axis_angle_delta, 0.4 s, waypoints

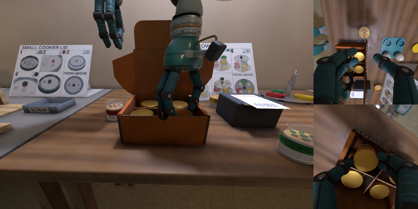R 449 -50 73, -5 -2 -100, -54 84 1, 49, tips 0 -34 146, 12 30 146, -12 33 147. L 542 123 228, 1 0 -100, 100 -1 1, 32, tips 0 24 145, 12 -26 147, -12 -23 147. Base. Head 2 21. Camera 201 3 178, 93 3 -36, 3 -100 0

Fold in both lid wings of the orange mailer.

right position: 0.4 -1.3 7.5; rotation: 0.06 -0.14 0.99 9.1; gripper: 4.9; thumb: 0.0 0.0 0.0; index: 0.0 0.2 0.0; middle: 0.0 0.1 0.0
left position: 0.0 0.0 0.0; gripper: 3.0; thumb: 0.0 -0.1 0.0; index: 0.0 0.3 -0.1; middle: 0.0 0.0 0.0
